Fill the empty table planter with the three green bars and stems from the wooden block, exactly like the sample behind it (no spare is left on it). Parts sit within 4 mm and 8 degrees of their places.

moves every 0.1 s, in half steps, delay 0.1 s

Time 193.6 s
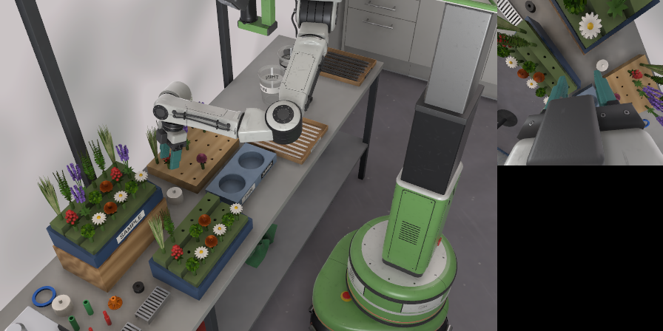C545 R420795552479597486442499581052e508738528

R500518609498504504500
R499516607498504502500
R499518607498506502500
R497518607498506502500e446520542
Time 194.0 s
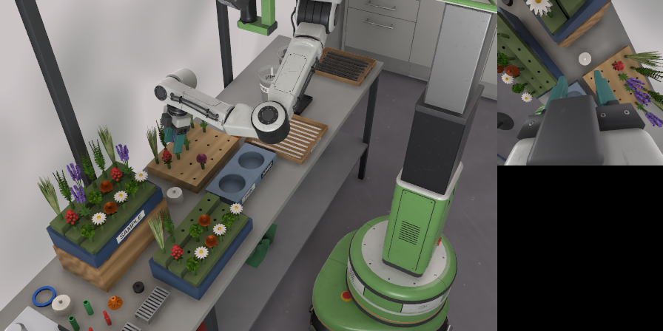C545 R420799577476596485444500583052e499743534

R497518607498504504500e443518546
R500518609498504504500e443520552
R500518609498504502500e444522558
R497516607498504502500e443520564
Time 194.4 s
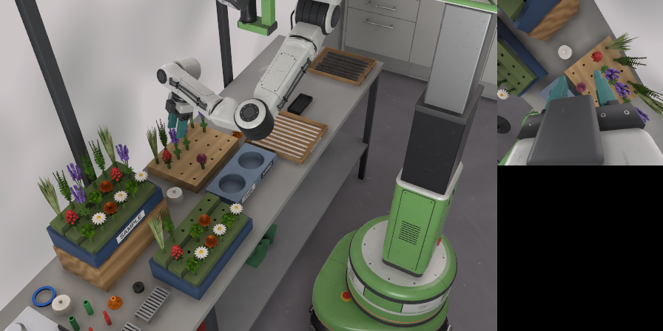C545 R420803600474595484447499585052e487747544

R499518605498504504500e447520568
R499516601498504504500e451518568
R501512580498504502500
R500510556498504502500
